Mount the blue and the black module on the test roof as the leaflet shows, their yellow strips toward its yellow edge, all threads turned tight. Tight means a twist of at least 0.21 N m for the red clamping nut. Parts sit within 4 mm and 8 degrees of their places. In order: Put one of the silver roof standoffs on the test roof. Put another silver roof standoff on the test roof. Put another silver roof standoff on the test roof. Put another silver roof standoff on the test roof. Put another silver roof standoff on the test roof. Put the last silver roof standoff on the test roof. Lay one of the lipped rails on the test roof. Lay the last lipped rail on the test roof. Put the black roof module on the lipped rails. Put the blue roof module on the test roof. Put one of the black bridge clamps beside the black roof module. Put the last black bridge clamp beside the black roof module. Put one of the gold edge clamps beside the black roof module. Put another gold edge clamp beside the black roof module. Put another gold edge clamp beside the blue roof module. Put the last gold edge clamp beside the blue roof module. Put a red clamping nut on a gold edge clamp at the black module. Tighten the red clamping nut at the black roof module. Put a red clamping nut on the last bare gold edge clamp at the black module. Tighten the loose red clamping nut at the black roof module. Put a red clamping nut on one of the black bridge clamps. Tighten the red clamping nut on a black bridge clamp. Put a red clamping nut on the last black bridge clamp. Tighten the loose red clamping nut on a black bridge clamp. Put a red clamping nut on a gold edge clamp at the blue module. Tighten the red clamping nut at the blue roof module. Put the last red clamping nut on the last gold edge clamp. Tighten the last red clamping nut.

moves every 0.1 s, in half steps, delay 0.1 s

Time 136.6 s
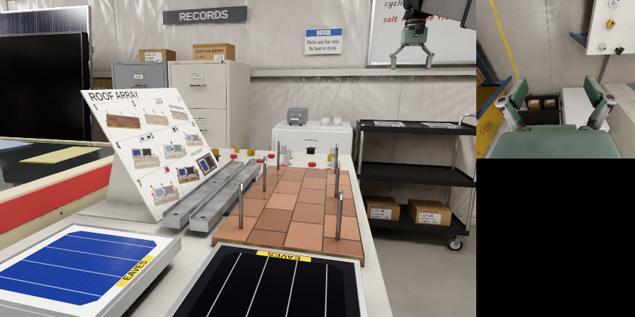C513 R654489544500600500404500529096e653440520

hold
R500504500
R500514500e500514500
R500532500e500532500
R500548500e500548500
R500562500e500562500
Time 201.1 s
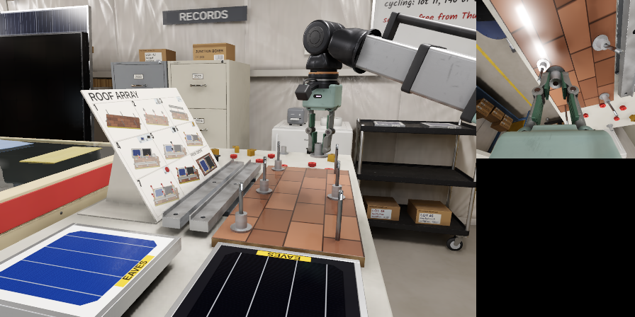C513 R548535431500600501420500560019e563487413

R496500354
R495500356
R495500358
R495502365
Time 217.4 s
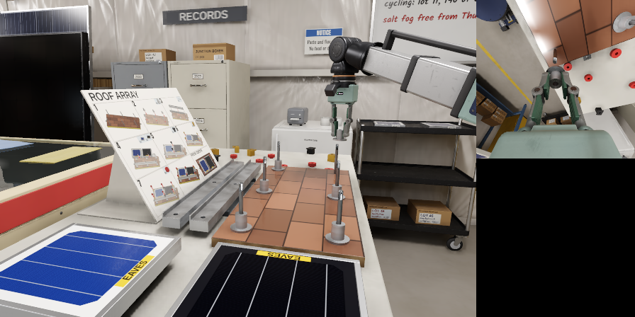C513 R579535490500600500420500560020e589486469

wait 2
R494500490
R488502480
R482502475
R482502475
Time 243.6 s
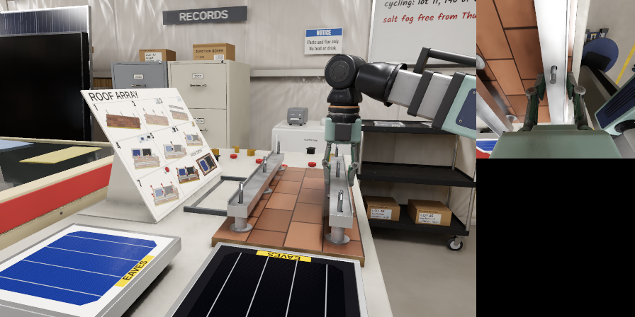C513 R558553427500600500596500471036e576502411

hold
R500500500500500500512
hold
hold
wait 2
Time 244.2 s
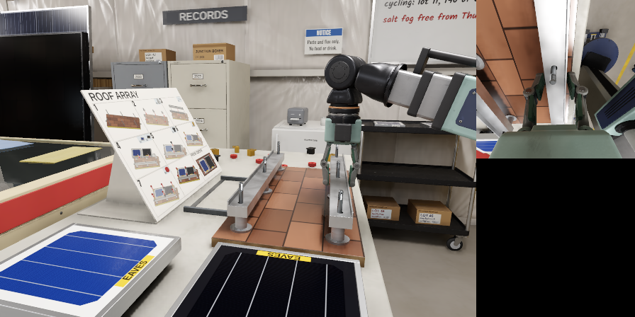C513 R558553427500600500596500471048e576502411

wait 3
R500480500500500500496
R500456500
R501426503497504501500
R504414509495510502500
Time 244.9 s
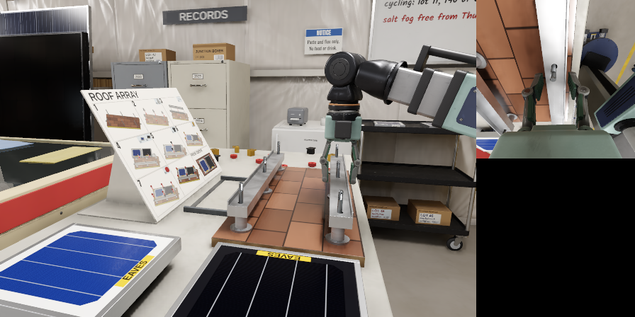C513 R558550427500600500596500471044e576500411

R512438529488532510500
R521474547482556518500
R531510567473578527500
R536524579468592531500
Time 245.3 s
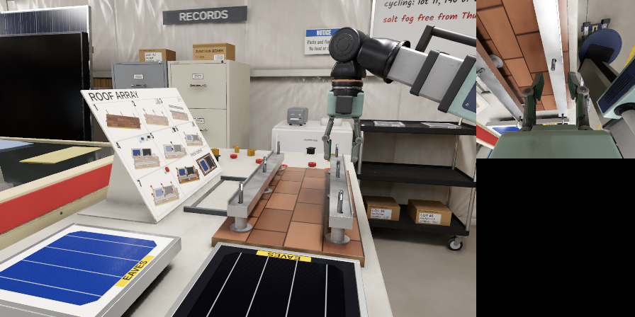C513 R559539431495600495590503457044e579491417

R542528585465598534500
R546524585463600533500
R553520586460600534500
R557514586458600533500
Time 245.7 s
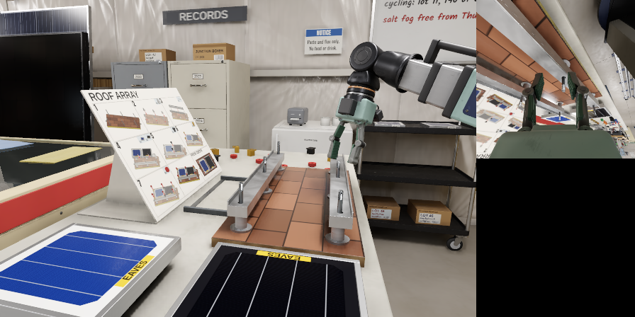C513 R566543444471595485554503416044e595497432

R563508587456598533500
R568502587453596534500
R577496587452594536500
R584492586449594537500
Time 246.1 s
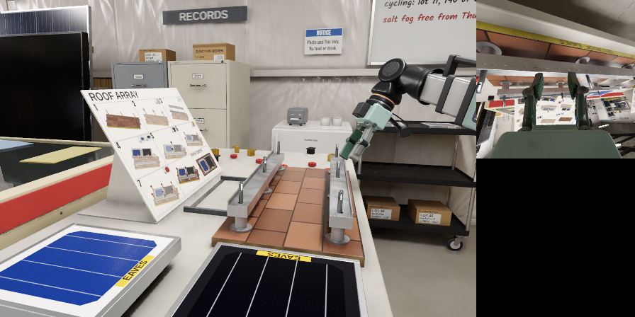C513 R576545458445583487501485401044e615504443

R593488586449592539500
R600484585447588542500
R606480582448584545500
R613478578448580545500
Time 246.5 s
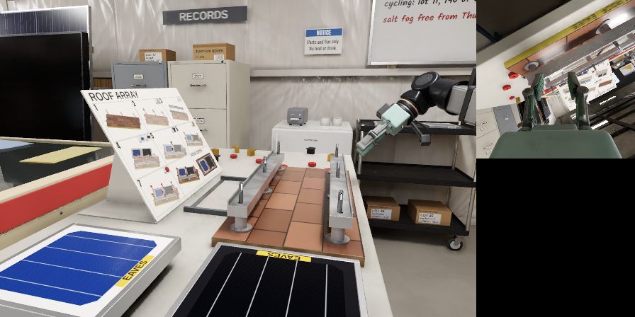C513 R590543473424565499460453422044e637511448

R616478571448576548500
R622476565450572549500
R625476560453566552500
R627476554457562552500
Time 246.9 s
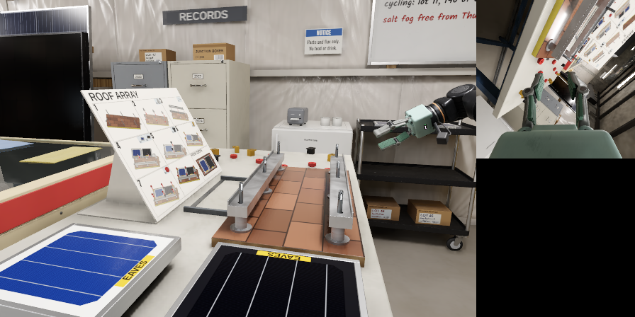C513 R609540485413546520450422462044e657517449

R627476550459558553500
R622478543465554551500
R600482533473544544500
R571488523481534533500
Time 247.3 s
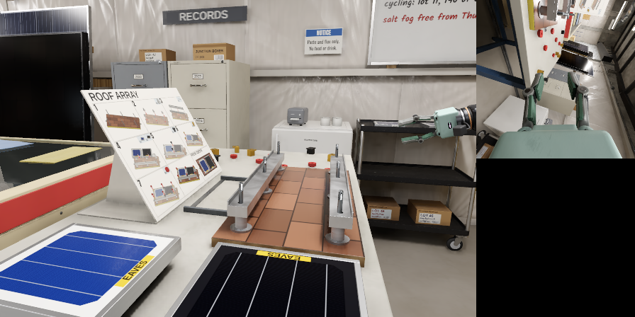C513 R631536493413526541470405497044e674522446

R540492514
R519496507495510509500
hold
hold
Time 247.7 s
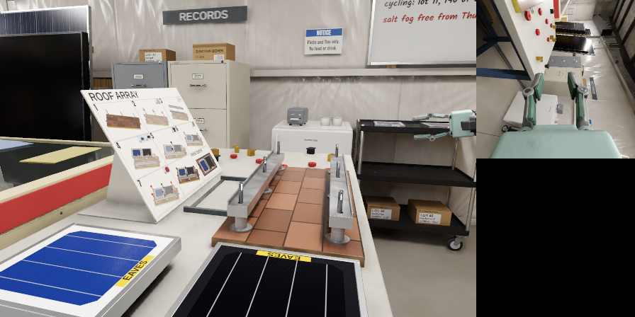C513 R640534496416518552485402509044e680525443

hold
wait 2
B498499500
B494498501
B488496503
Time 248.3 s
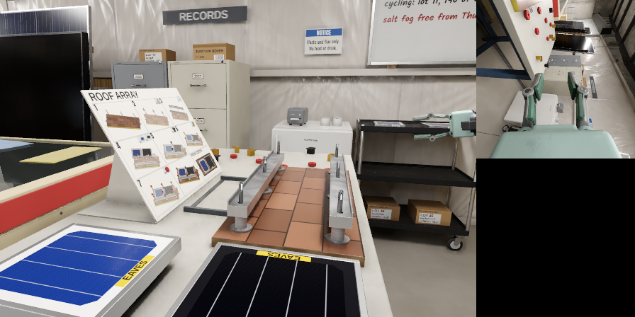C513 R640534496416517552486401509044e680525443

B482494504
B476492505
B471490506
B465488507
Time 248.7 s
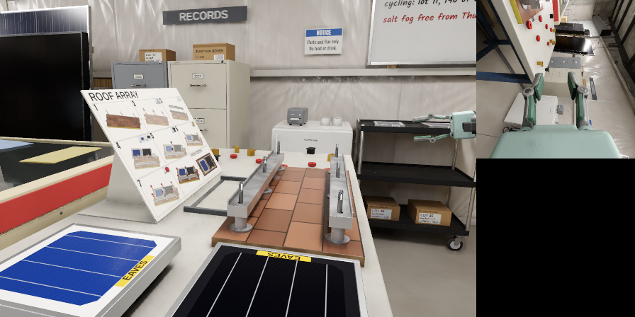C513 R636534489416517551485401509044e677525436

B460486508
B454485510
B450484511
B446483511
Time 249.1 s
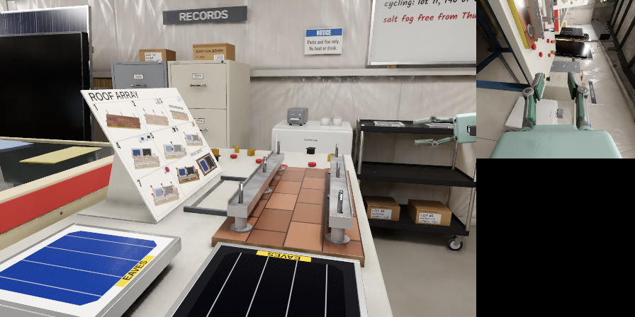C513 R627534472415517549485401509044e669525420

B442483512
B438482513
B435481514
B433481514
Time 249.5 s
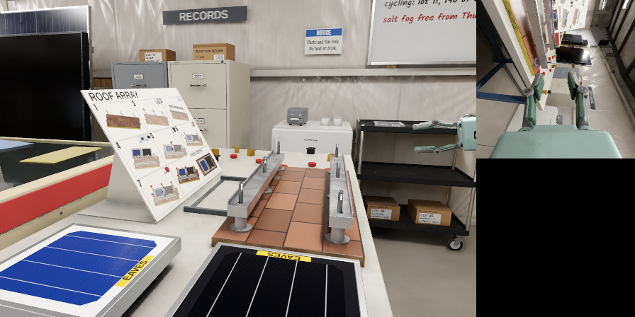C513 R613534447413517546485401508044e657525396

B431482514
B430483514
B429483514
B428483515
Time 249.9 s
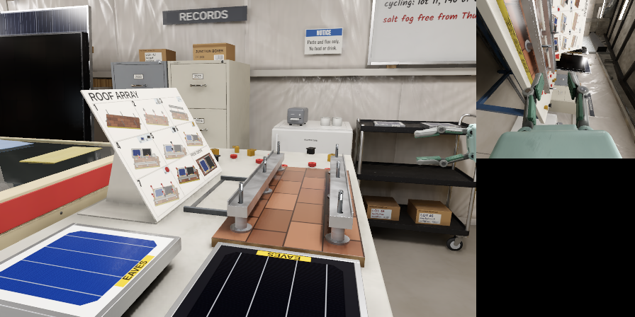C513 R597534416411517542485401507044e643525368

B429484515
B430486514
B431487513
B433488513
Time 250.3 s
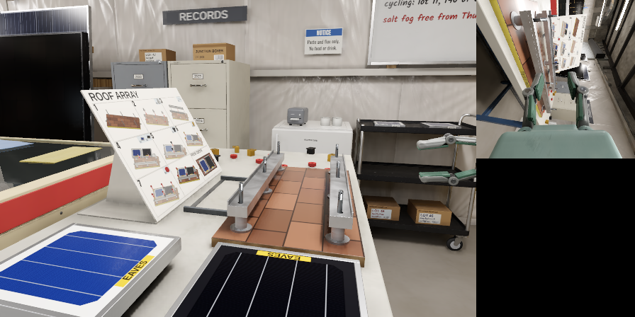C513 R581534385409517538484401507044e629525338

B436489513
B440490513
B444491512
R500500500 B448493510
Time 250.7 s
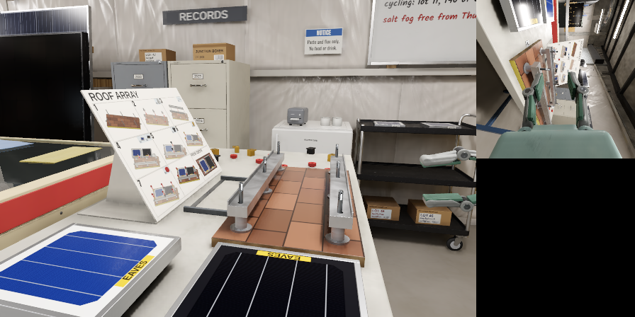C513 R566534356408517535484401506044e616525312

B452494509
B457494509
B463495508
B469497506
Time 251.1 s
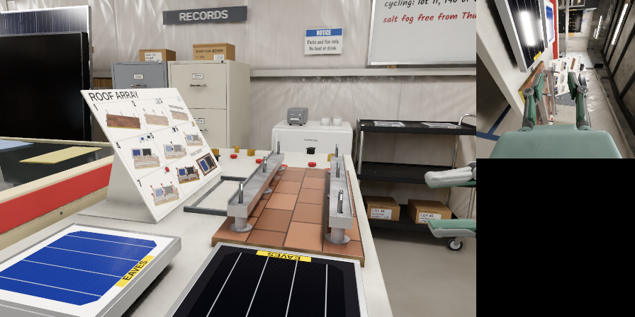C513 R555534335407517532484401506044e606525292

B474498505
B480498504
B487498503
B494499501
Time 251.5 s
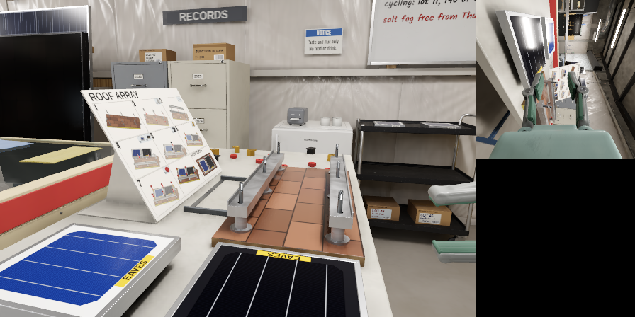C513 R549534323406517531484401505044e601525281

hold
hold
hold
hold
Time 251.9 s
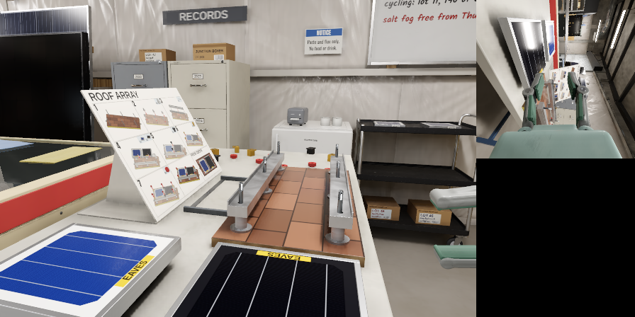C513 R548534322406517530484401505044e600525279

R497502501500500500493
R490508506500498500500
R479522514500496500500
R471554517
R468588515
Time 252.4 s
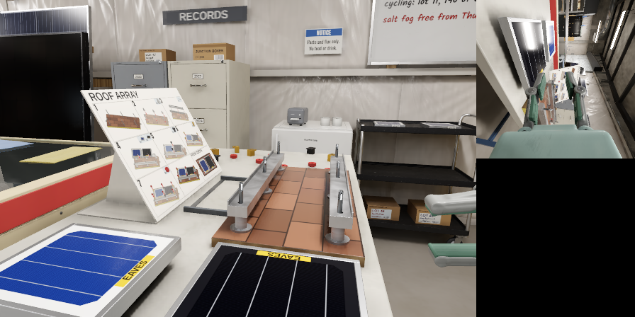C513 R547535322406517529484401505037e599526281

R465612511
R466618509
R471598508
R481572506
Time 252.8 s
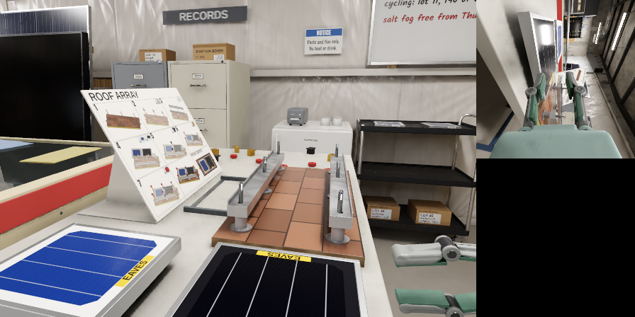C513 R541551325406516529484401505037e595539283

R489542503
R495522502
R497510501
hold
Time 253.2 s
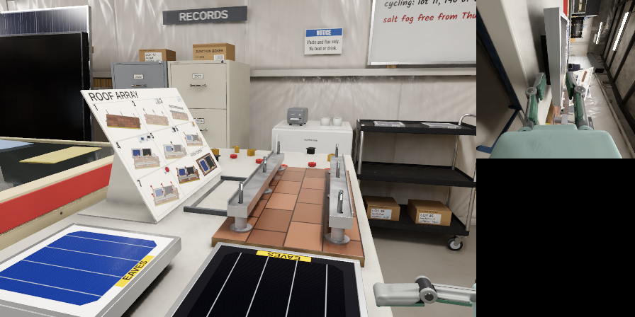C513 R539561325406517529484401505037e593547284

hold
hold
hold
R489500503
R477500506
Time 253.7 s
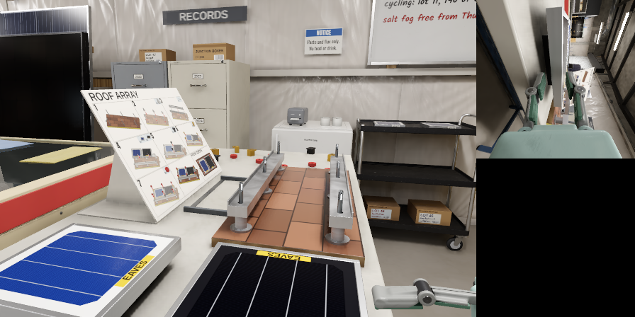C513 R539561325406517529484401505037e593547285

R461500511
R452500514
R454500515
R462500512
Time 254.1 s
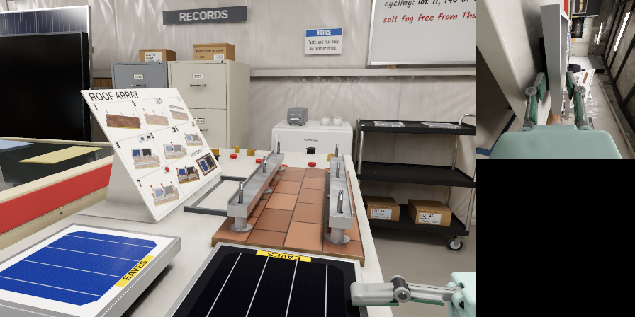C513 R532561327406517529484401505037e588547286

hold
hold
hold
R500500500500500500479
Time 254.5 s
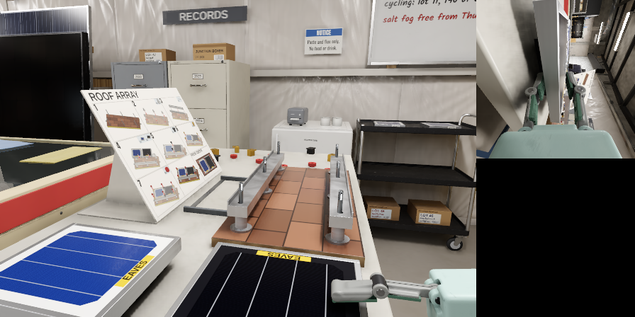C513 R529561328406517529484401505037e585547288

hold
hold
hold
hold
hold
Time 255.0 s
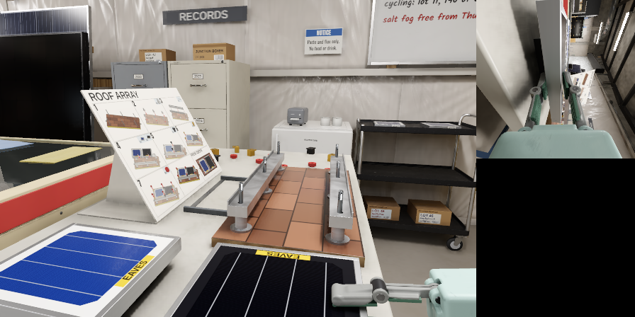C513 R529561328406516529484401505025e585547288

hold
hold
R500488500502500501500
R502470501503500508500
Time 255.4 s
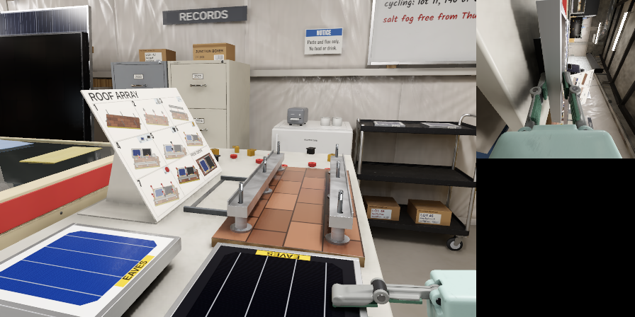C513 R529561328405515529485401505025e585548288

R503438499504500513500
R504412502505502516489
R505386512505506516500
R505378530505512516500
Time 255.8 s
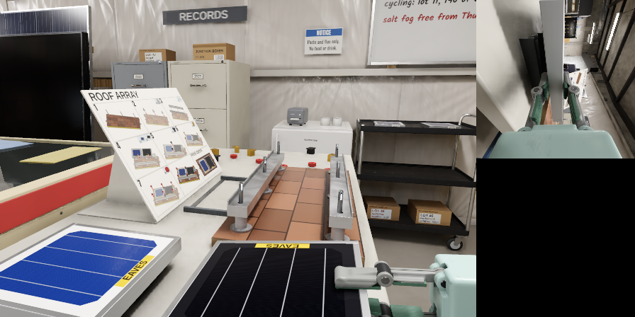C513 R529553329405509529491400503022e585544287

R506402562503524511500
R509432592502534505500
R509460613498542499500
R511472623498546495500
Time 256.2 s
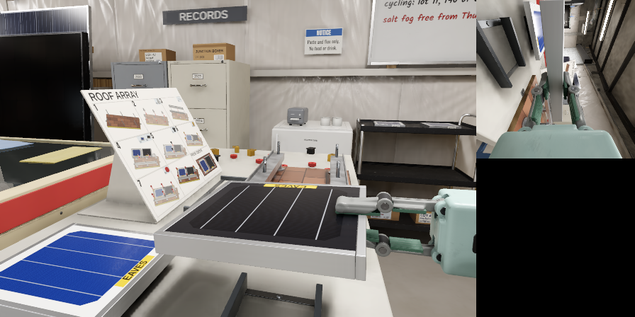C513 R530537337409505540496400502021e584533289

R511478627496546494500
R513480628496546494500
R513482628494546495500
R514482626494548495500
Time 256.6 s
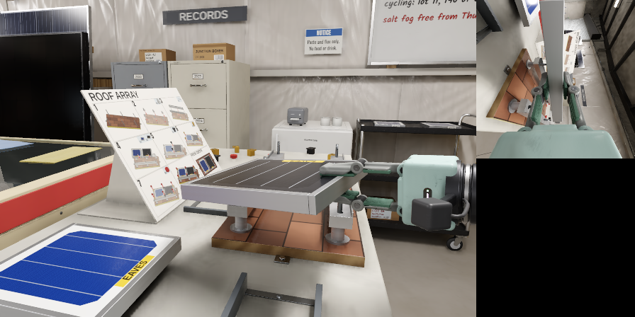C513 R532533358423510563492401506021e579527297

R512482625494548495500
R514484626496548495500
R512482621495544497500
R511482614495542497500
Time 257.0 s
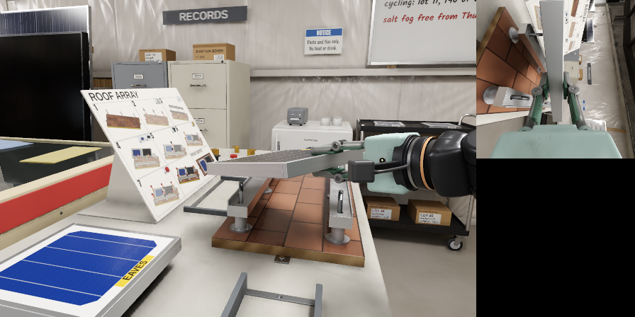C513 R534530379443517581490401514021e571522308

R510482604496538498500
R508484598496536498500
R507484596496536498500
R509484597496536498500
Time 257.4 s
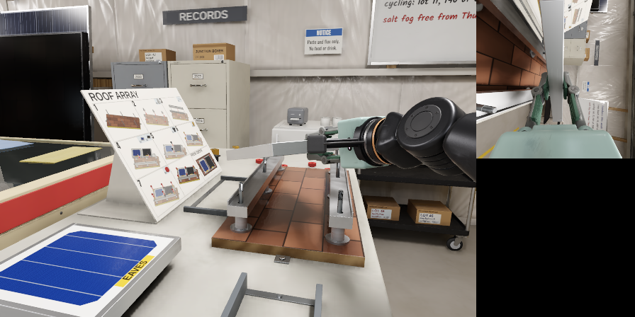C513 R536528397464522591492402520021e562518321

R509484597496536498500
R510484602496538500500
R511484609494542499500
R511482618494546499500
